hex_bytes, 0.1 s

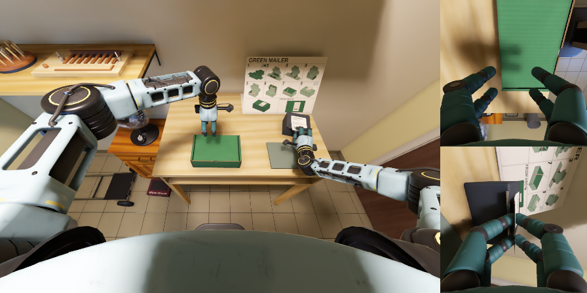R 400 579 454, 25 21 95, 5 -98 20, 0, tips 19 -3 130, 19 7 131, -19 7 130, -19 -4 128. L -43 492 401, 0 100 0, -1 0 -100, 50, tips 18 33 131, 19 -33 131, -19 -33 131, -19 33 131. Base. Head 0 58. Camera 1524, 0 85 53, 100 0 0

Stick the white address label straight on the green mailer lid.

8008417F8800800800FFF8008008008008008008008008008008008008008008008008008008F0800800800800800800800800800800800800800800800800800
